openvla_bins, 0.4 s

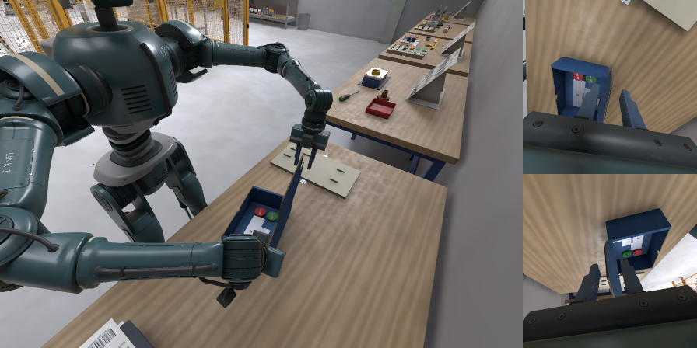R 5 185 558, 18 28 94, -93 -27 25, 34. L 137 -35 781, -11 83 55, 92 29 -25, 34. Base. Camera 697, 5 -74 -67

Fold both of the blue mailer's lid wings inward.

130 131 141 128 128 128 78 126 140 135 128 128 128 78 128 128 128
